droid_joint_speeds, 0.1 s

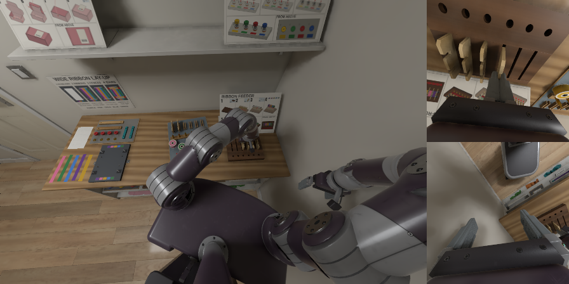R joints 31 -5 36 122 0 27 -31, 276 -320 307, 0 0 -100, 0 100 0, 94. L joints -25 67 21 63 -44 22 90, 554 20 81, 31 14 -94, -42 91 0, 5. Torso joints 857. Base. Head 21 59. Camera 6 23 917, 48 19 -86, 36 -93 0

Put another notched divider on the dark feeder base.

[0.00, 0.00, 0.00, -0.01, 0.00, 0.00, 0.00, 0.00, 0.01, 0.15, -0.03, -0.12, 0.01, 0.00, -0.02, 1.00, 0.000, 0.000, 0.000, 0.00, 0.00, 0.00]
